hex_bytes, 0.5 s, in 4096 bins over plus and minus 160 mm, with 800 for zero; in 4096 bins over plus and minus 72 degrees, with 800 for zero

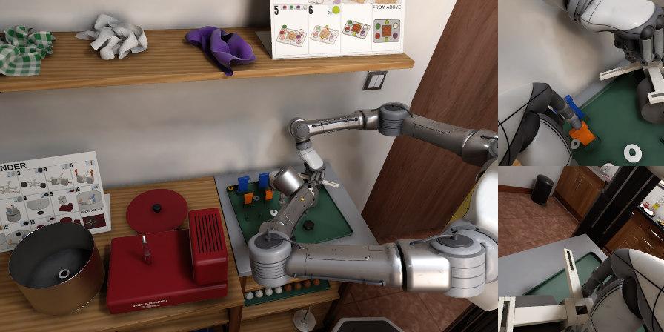R 337 1003 1037, 4 100 2, 61 -1 -79, 18, tips 15 28 133, 18 77 135, 7 48 68, -11 46 60. L 186 976 912, 5 100 6, 18 5 -98, 42, tips 12 -11 134, 17 -92 136, 7 -47 80, -11 -44 71. Base. Camera 1915, 5 67 74, 100 -7 0

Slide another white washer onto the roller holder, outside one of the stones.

800800800800800800F758008008008008008008008008008008008008E27E88B980071F758BA58047EA80A80085B8028007FD8138007FF810800800800
